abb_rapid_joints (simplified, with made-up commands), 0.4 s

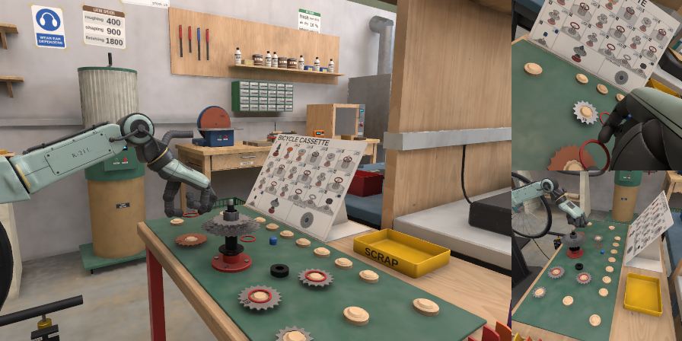R joints -25 -3 113 -8 -73 21, 520 199 74, 0 9 -100, 100 9 1, 20, tips 23 29 129, 23 83 130, 8 53 82, -13 49 72. Torso joints 780. Base. Camera 456 -625 340, 27 95 -18, 96 -28 0
MoveAbsJ [-24.8,-2.7,112.5,-8.2,-73.1,21.0], v10, fine, tool0;
g_MoveTo 20.3;
Set_thumb [22.9,28.6,128.8];
Set_index [22.7,83.5,130.3];
Set_middle [8.2,52.7,81.7];
Set_ring [-13.2,49.4,72.3];
Set_torso [780.0];
Set_base [0.0,0.0,0.0];

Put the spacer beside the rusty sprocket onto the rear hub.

MoveAbsJ [-16.3,2.4,120.8,-2.8,-85.9,12.0], v300, fine, tool0;
g_MoveTo 5.3;
Set_thumb [22.3,32.2,127.8];
Set_index [23.3,80.1,129.3];
Set_middle [8.2,53.2,79.3];
Set_ring [-13.2,50.4,71.5];
